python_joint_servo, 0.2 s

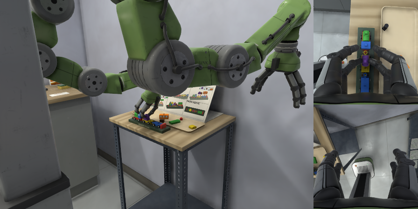R joints 13 12 62 46 127 149 -149, 591 -289 205, 14 9 -99, -19 -97 -12, 126, tips 18 -74 147, 18 74 147, -18 74 147, -18 -74 147. L joints -11 -23 72 49 103 128 -40, 467 250 61, 0 51 -86, 100 1 1, 30, tips 18 23 147, 18 -23 147, -18 -14 144, -18 14 144. Torso joints 773. Base. Camera -179 -492 389, 67 68 -28, 70 -71 -4
right.servo_j([0.234, 0.207, 1.086, 0.797, 2.209, 2.599, -2.609])
right.gripper.move(0.126)
right.move_thumb(0.018, -0.074, 0.147)
right.move_index(0.018, 0.074, 0.147)
right.move_middle(-0.018, 0.074, 0.147)
right.move_ring(-0.018, -0.074, 0.147)
left.servo_j([-0.191, -0.397, 1.256, 0.849, 1.802, 2.239, -0.693])
left.gripper.move(0.030)
left.move_thumb(0.018, 0.023, 0.147)
left.move_index(0.018, -0.023, 0.147)
left.move_middle(-0.018, -0.014, 0.144)
left.move_ring(-0.018, 0.014, 0.144)
torso.move(0.773)
base.move(0.000, 0.000, 0.000)

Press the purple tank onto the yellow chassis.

right.servo_j([0.234, 0.205, 1.090, 0.797, 2.207, 2.602, -2.611])
left.servo_j([-0.193, -0.397, 1.248, 0.849, 1.805, 2.234, -0.685])
left.move_middle(-0.018, -0.021, 0.143)
left.move_ring(-0.018, 0.021, 0.143)
